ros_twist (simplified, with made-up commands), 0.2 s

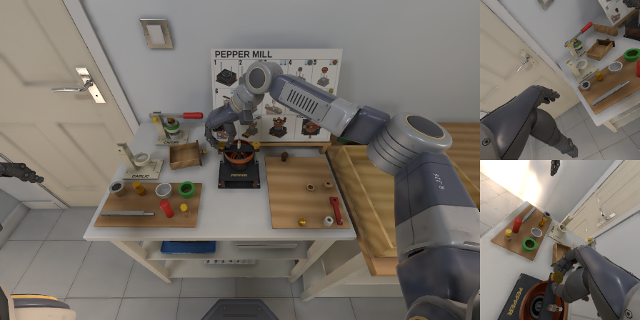R 549 58 153, 0 -2 -100, 16 99 -2, 17, tips 14 29 124, 24 61 125, 6 60 125, -10 40 63, -21 39 57. L 328 478 197, 0 0 -100, -100 0 0, 96, tips 15 12 123, 21 -106 124, 4 -106 125, -13 -107 122, -28 -104 102. Base. Head 0 49. Camera 112 1 579, 66 0 -75, 0 -100 0

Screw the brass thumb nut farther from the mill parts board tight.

right_twist: {linear: {x: -0.002, y: 0.002, z: 0.004}, angular: {x: 0.03, y: 0.01, z: -1.56}}
right_gripper: {position: 0.002}
right_thumb: {thumb_x: 0.000, thumb_y: 0.000, thumb_z: 0.000}
right_index: {index_x: 0.000, index_y: 0.000, index_z: 0.000}
right_middle: {middle_x: 0.000, middle_y: 0.000, middle_z: 0.000}
right_ring: {ring_x: 0.000, ring_y: 0.000, ring_z: -0.006}
right_little: {little_x: 0.000, little_y: 0.000, little_z: 0.000}
left_twist: {linear: {x: 0.000, y: 0.000, z: 0.000}, angular: {x: 0.00, y: 0.00, z: 0.00}}
left_gripper: {position: 0.096}
left_thumb: {thumb_x: 0.000, thumb_y: 0.000, thumb_z: 0.000}
left_index: {index_x: 0.000, index_y: 0.000, index_z: 0.000}
left_middle: {middle_x: 0.000, middle_y: 0.000, middle_z: 0.000}
left_ring: {ring_x: 0.000, ring_y: 0.000, ring_z: 0.000}
left_little: {little_x: 0.000, little_y: 0.000, little_z: 0.000}
cmd_vel: {linear: {x: 0.000, y: 0.000}, angular: {z: 0.00}}
head: {pan: 0.00, tilt: 0.00}
